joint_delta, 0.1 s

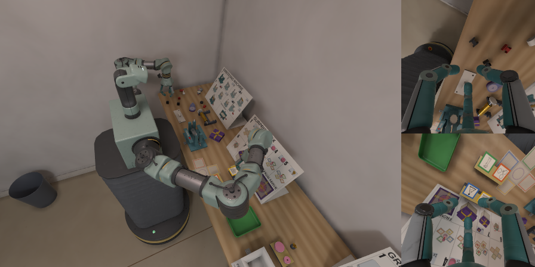R joints 119 57 -112 104 -109 108 99, 463 -337 221, 0 0 -100, 0 100 0, 44, tips 0 -30 146, 26 15 147, -26 15 147. L joints 89 95 -86 120 -125 112 42, 305 494 136, 0 0 -100, 59 81 0, 38, tips 0 27 147, 23 -13 146, -23 -13 146. Torso joints 385. Base. Camera 40 -667 1008, 29 60 -75, 92 -39 4

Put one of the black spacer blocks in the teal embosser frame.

R500500500499500500500501t500501500i500500500m500500500 L472527462436514413522500t500500500i500500500m500500500
